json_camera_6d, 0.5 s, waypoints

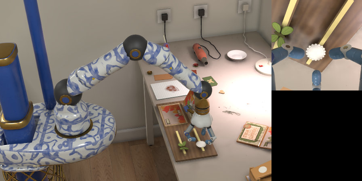R 278 207 1916, 6 83 55, 98 -14 11, 49, tips 0 -32 133, 28 16 133, -28 16 133. Base. Camera 1292, -6 -83 -55
{"arm": {"position": [0.278, 0.207, 1.916], "rotation": [-0.170, -0.536, 0.827, 0.984, -0.144, 0.109], "gripper": 0.049, "thumb": [0.000, -0.032, 0.133], "index": [0.028, 0.016, 0.133], "middle": [-0.028, 0.016, 0.133]}, "base": [0.000, 0.000, 0.000]}

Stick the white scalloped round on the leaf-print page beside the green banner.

{"arm": {"position": [0.279, 0.231, 1.929], "rotation": [-0.169, -0.535, 0.828, 0.984, -0.144, 0.108], "gripper": 0.048, "thumb": [0.000, -0.033, 0.134], "index": [0.027, 0.016, 0.133], "middle": [-0.028, 0.016, 0.133]}, "base": [0.000, 0.000, 0.000]}
